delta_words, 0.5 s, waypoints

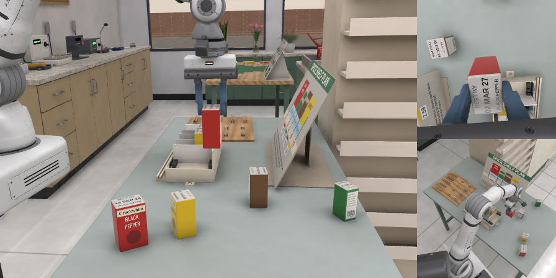R 2 204 879, 1 100 0, -100 1 9, 39. Base. Camera 418, -1 30 95, 100 2 0

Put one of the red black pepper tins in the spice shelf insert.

R left 11 up 21 away 197 cw 1 close 10 B500500500
